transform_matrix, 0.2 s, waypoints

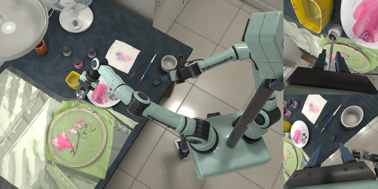R 256 227 150, 30 37 -88, 20 -93 -32, 56. L 284 698 111, -28 60 -75, -62 -71 -33, 32. Camera -339 534 1661, 33 -9 -94, -22 -97 2
right matrix: 0.933 0.199 0.300 0.256 0.078 -0.925 0.371 0.227 0.351 -0.322 -0.879 0.150; gripper: 0.056
left matrix: 0.730 -0.623 -0.282 0.284 -0.374 -0.709 0.598 0.698 -0.572 -0.331 -0.750 0.111; gripper: 0.032

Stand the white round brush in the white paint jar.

right matrix: 0.932 0.202 0.300 0.256 0.082 -0.926 0.368 0.228 0.352 -0.318 -0.880 0.149
left matrix: 0.729 -0.624 -0.282 0.284 -0.375 -0.708 0.598 0.698 -0.573 -0.330 -0.750 0.111
